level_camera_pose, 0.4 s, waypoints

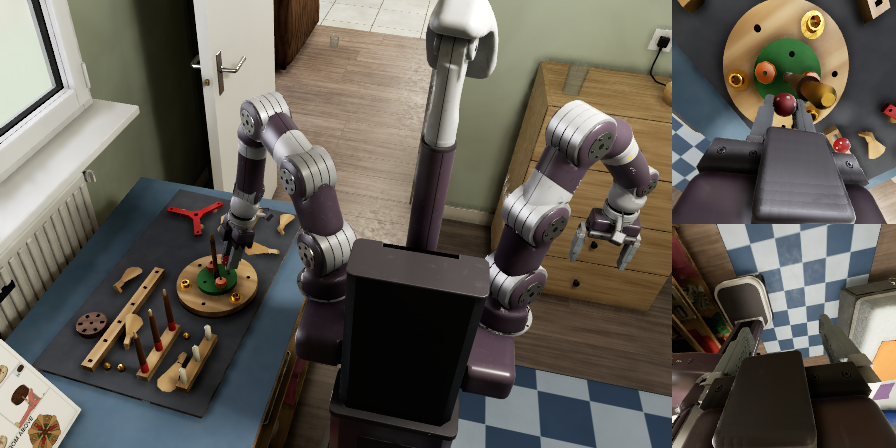R 632 854 922, 0 100 0, 98 0 -21, 94. L -230 1069 1093, -25 95 -15, -51 0 86, 29. Base. Camera 1166, 3 65 76, 100 -5 0
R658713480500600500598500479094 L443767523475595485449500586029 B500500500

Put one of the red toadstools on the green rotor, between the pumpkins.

R658713481500600500598500479094 L443770524473595483449501586000 B501500500
